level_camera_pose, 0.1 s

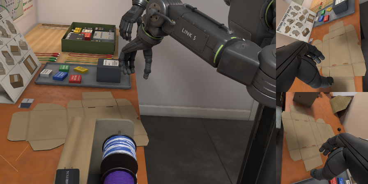R 9 306 1173, 5 100 7, -60 8 -80, 44, tips 13 11 104, 18 68 106, 3 67 105, -10 68 102, -23 70 92. L 28 307 793, 6 100 -6, 68 -9 -72, 44, tips 13 -11 104, 18 -68 105, 3 -68 105, -10 -68 102, -23 -70 92. Base. Camera 563, 4 42 91, 100 -9 0
R502576543505600507440508420044t500500500i500500500m500500500r500500500l500500500 L507577448506600494568491428044t500500500i500500500m500500500r500500500l500500500 B500500500

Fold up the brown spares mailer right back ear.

R502577544505600507440508421044t500499500 L507577449506600494569491428044m500501500r500499500
